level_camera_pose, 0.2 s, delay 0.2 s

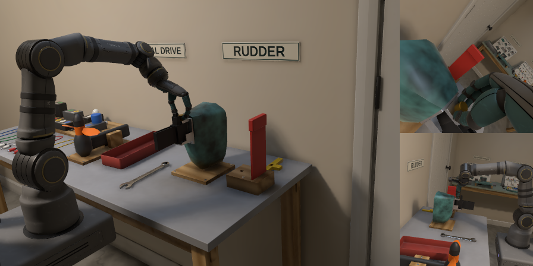R -84 309 1124, 5 100 0, 84 -4 -54, 14, tips 12 26 104, 20 52 105, 5 54 105. Base. Camera 522, -3 31 95, 100 9 0
R479577531505600500584496446014t500500500i500500500m500500500 B500500500

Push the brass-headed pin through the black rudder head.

R479576531505600500584496446022t500496500i500504500m500504500
